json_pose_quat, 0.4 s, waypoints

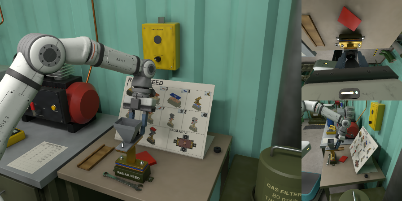R 599 -42 163, -39 -16 -91, 38 -93 0, 36. Camera 68 -677 612, 64 67 -38, 71 -71 -5
{"arm": {"position": [0.599, -0.042, 0.163], "rotation": [0.040, 0.959, 0.187, -0.209], "gripper": 0.036}}

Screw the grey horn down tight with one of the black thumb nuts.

{"arm": {"position": [0.596, -0.039, 0.164], "rotation": [0.076, 0.912, 0.350, -0.198], "gripper": 0.037}}
